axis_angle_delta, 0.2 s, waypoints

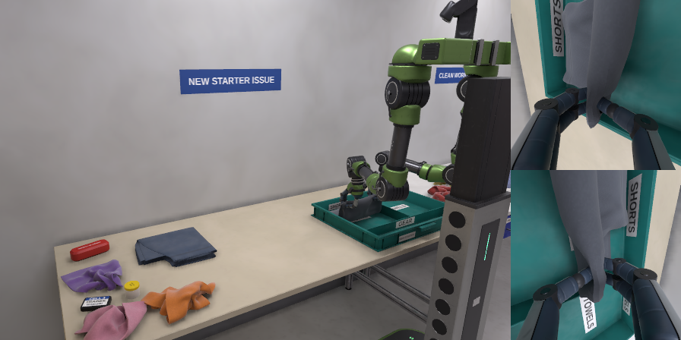R 475 -124 115, 48 0 -88, 88 1 48, 3, tips 0 -8 141, 12 12 145, -12 11 145. L 472 80 115, 48 1 -88, -88 -1 -48, 3, tips 0 7 141, 12 -13 145, -12 -13 145. Base. Camera -803 1399 815, 82 -50 -28, -52 -85 0

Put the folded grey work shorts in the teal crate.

right position: -1.9 -0.1 -2.0; rotation: -0.13 0.99 0.00 2.6; gripper: 0.0; thumb: 0.0 2.1 -1.3; index: 0.0 -2.2 -1.1; middle: 0.0 -2.1 -1.1
left position: -2.0 0.0 -2.0; rotation: -0.13 0.99 0.00 2.6; gripper: 0.0; thumb: 0.0 -2.1 -1.3; index: 0.0 2.2 -1.2; middle: 0.0 2.3 -1.1
